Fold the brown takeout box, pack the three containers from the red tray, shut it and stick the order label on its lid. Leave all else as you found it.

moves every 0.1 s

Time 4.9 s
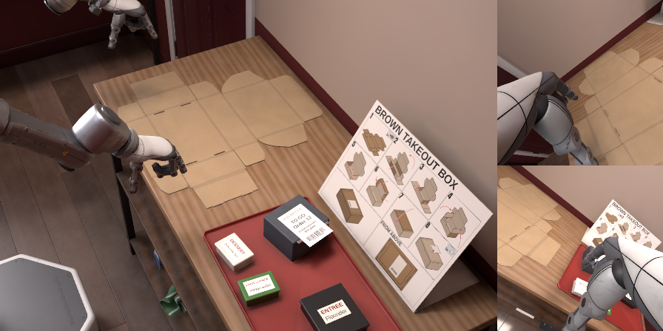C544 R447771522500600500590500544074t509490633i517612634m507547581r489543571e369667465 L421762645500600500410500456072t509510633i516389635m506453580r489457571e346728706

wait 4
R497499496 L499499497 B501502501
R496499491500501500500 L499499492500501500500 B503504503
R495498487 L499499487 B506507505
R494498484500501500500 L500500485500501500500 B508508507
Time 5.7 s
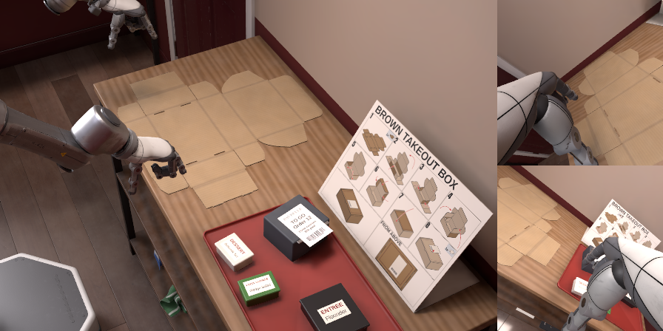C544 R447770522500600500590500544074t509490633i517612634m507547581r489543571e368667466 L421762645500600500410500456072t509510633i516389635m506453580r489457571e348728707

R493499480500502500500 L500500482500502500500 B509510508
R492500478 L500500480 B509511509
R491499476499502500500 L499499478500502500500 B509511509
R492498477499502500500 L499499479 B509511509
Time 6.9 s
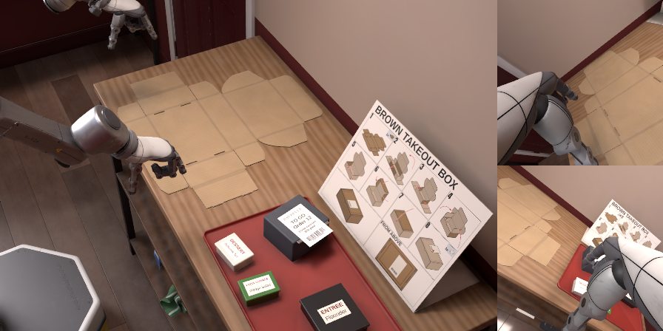C544 R447770522500600501590500544074t509490633i517612634m507547581r489543571e363667475 L421762645499600501410500456072t509510633i516389635m506453580r489457571e354727711

hold
hold
hold
hold
hold
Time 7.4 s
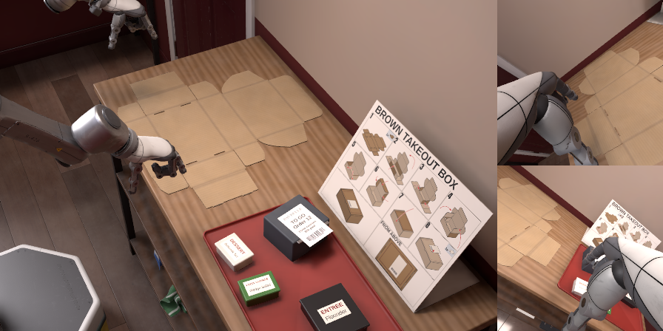C544 R447770522500600500590500544074t509490633i517612634m507547581r489543571e363667475 L421762645499600500410500456072t509510633i516389635m506453580r489457571e354727711

hold
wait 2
B497497498
B490487492
B482477485
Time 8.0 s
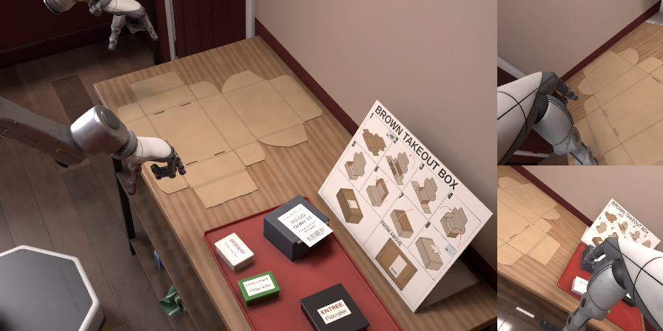C544 R446770520500600500590500543074t509490633i517612634m507547581r489543571e362667472 L421763643499600500410499456072t509510633i516389635m506453580r489457571e355727708

B478472483
B481477486
hold
hold
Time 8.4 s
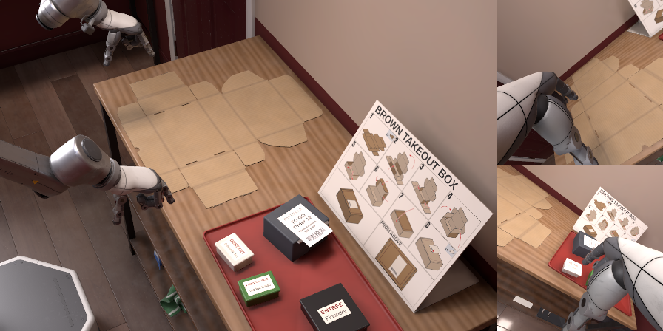C544 R441771499500600502592499540074t509490633i517612634m507547581r489543571e356667458 L421761623500600502408500460072t509510633i516389635m506453580r489457571e358727694

hold
hold
hold
hold
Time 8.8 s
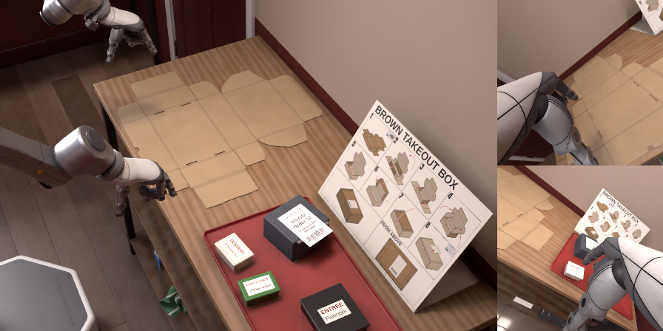C544 R442770504500600500592500540074t509490633i517612634m507547581r489543571e356667459 L422763628499600500409499460072t509510633i516389635m506453580r489457571e358727695

hold
hold
hold
hold
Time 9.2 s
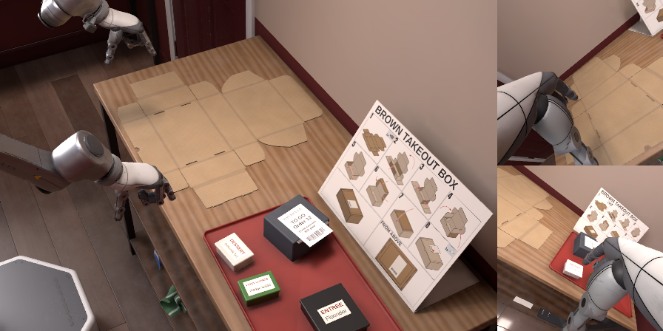C544 R442770502500600500592500540074t509490633i517612634m507547581r489543571e356667459 L421762626499600501408500460072t509510633i516389635m506453580r489457571e358727695

hold
hold
R499499499
R503499500500500499500
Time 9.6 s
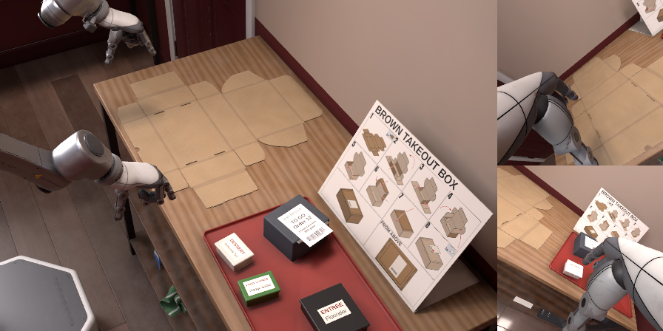C544 R442770502500600500592500540074t509490633i517612634m507547581r489543571e356667459 L421762626499600501408500460072t509510633i516389635m506453580r489457571e358727695

R508499500500499498500
R513500498500498497500e510514486
R518501496500498496500e512520480
R522503496501498496500e516525477
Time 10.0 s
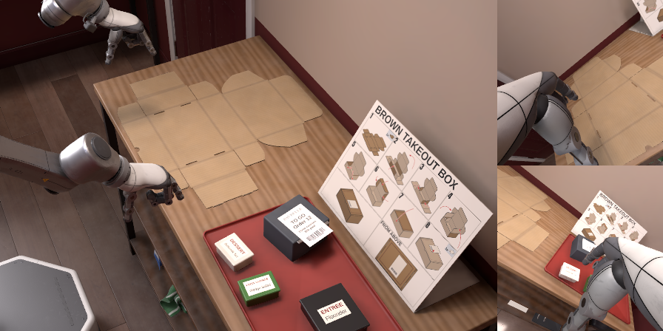C544 R447771502502600500591498541074t509490633i517612634m507547581r489543571e359672454 L421762627499600500408500460072t509510633i516389635m506453580r489457571e358727695

R527504497501497495500e520530476
R530506500500496495500e525536474
R533508503499496495500e529542474
R536511507499495496500e533547476
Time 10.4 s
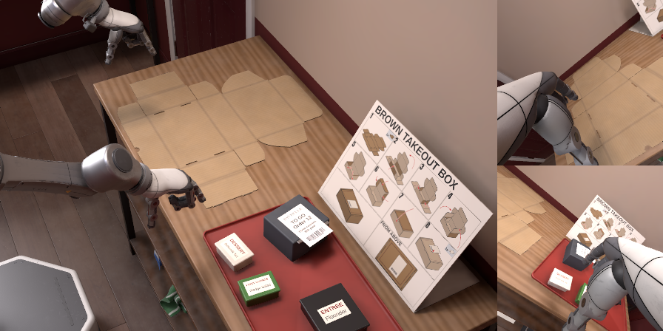C544 R459773501508600502589492546074t509490633i517612634m507547581r489543571e368685445 L421762626499600500408500460072t509510633i516389635m506453580r489457571e358727695

R537514511500493496500e538552481
R537517517500492497500e542555486
R536520525499491498500
R534522534498489500500
